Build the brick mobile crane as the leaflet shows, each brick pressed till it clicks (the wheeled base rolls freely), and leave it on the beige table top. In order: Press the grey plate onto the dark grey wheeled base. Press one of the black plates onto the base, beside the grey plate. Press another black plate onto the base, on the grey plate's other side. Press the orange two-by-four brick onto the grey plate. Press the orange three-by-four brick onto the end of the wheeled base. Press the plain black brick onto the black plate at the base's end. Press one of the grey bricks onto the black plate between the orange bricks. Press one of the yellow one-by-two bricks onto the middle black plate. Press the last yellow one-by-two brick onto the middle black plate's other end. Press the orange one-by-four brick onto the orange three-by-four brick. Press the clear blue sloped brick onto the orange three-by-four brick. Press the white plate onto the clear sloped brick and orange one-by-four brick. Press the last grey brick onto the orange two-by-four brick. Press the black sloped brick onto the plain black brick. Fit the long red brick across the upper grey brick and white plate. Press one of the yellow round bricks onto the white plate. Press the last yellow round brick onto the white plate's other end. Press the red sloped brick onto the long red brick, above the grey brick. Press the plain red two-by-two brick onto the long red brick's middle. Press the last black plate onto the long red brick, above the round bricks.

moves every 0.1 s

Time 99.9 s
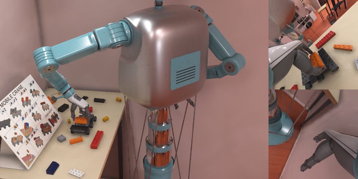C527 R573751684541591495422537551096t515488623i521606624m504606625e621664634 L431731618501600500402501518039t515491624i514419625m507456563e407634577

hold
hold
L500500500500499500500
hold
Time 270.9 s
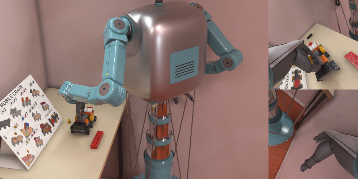C527 R574751698541591495423538551096t515488623i521606624m504606625e622664649 L430726618500600500484500401021t515479624i515430626m506456563e475660551

L500486500t500502500m500502508
Lm500500506
Lm500499505
hold
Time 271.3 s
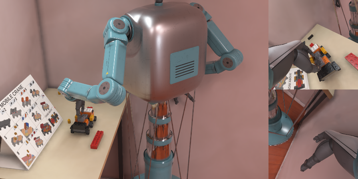C527 R574751698541591495423538551096t515488623i521606624m504606625e622664649 L430722618500600500484500401025t515481624i515425626m506457572e475658550

hold
Lt500494500i500507500
L500500499t500488500i500512500
Lt500488500i500513500
L500500499500501500500t500489500i501513500
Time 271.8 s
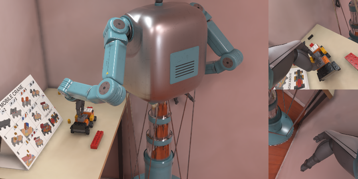C527 R574751698541591495423537551096t515488623i521606624m504606625e622664649 L430722618500600500484500401011t515472625i515435626m506457574e475658550

Li501507500
Lt500497500i501505500
L500500499t500498500
Lt500496499i501506498
